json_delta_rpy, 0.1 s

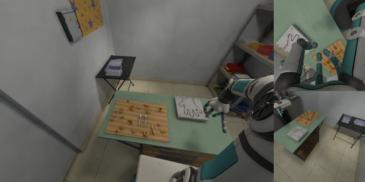R 478 -205 1135, 0 0 -100, 0 100 0, 25, tips 0 -22 146, 113 -36 129, 11 16 146, -12 16 146, -113 -36 129. Base. Head 11 44. Camera 25 200 1714, 70 14 -70, 20 -98 0

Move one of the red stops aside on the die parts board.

{"arm": {"position": {"x": -0.4, "y": 0.4, "z": 0.2}, "grip": 0.18}, "base": {"forward": 6.0, "left": -2.7, "turn_left": 0.7}}
